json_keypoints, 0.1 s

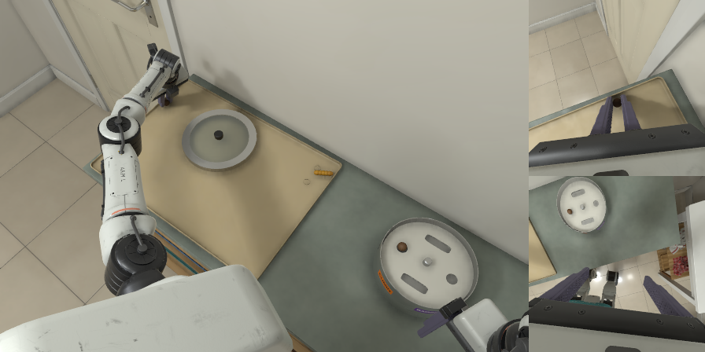R 416 -145 1155, 0 0 -100, 0 -100 0, 128. L 262 888 826, -9 42 -91, 98 21 0, 20. Base. Camera 155 -80 1808, 22 48 -85, 89 -46 -3
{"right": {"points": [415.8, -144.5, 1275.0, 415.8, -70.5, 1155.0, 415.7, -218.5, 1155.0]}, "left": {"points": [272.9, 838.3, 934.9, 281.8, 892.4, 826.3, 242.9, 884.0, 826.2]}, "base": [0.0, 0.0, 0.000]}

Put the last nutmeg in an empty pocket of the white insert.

{"right": {"points": [415.7, -144.4, 1275.1, 415.7, -70.3, 1155.2, 415.6, -218.3, 1155.1]}, "left": {"points": [277.6, 827.4, 945.4, 277.1, 879.4, 836.8, 257.3, 875.2, 836.7]}, "base": [-0.2, 0.0, 0.000]}
